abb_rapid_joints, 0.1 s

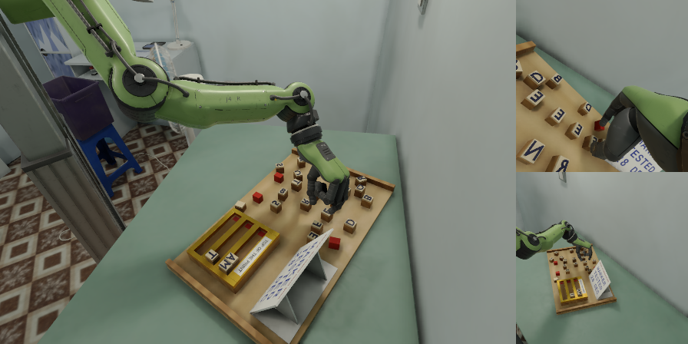R joints 5 42 68 -76 65, 365 -608 894, -29 -11 -95, 25 -97 3, 17, tips 15 24 124, 15 70 125, 6 43 74, -10 40 66. Torso joints 862. Base. Camera 46 -919 1361, 37 67 -64, 84 -54 -8
MoveAbsJ [4.9,42.4,67.9,-75.9,64.7], vmax, fine, tool0;
g_MoveTo 17.2;
Set_thumb [15.0,24.2,124.1];
Set_index [15.4,69.6,124.8];
Set_middle [6.5,43.2,73.6];
Set_ring [-9.8,40.3,66.0];
Set_torso [862.3];
Set_base [0.0,0.0,0.0];

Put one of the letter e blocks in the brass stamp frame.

MoveAbsJ [7.9,41.1,64.5,-73.8,63.7], vmax, fine, tool0;
g_MoveTo 16.9;
Set_thumb [14.9,24.5,124.1];
Set_index [15.2,69.4,124.8];
Set_middle [6.4,43.3,73.9];
Set_ring [-9.8,40.7,65.7];
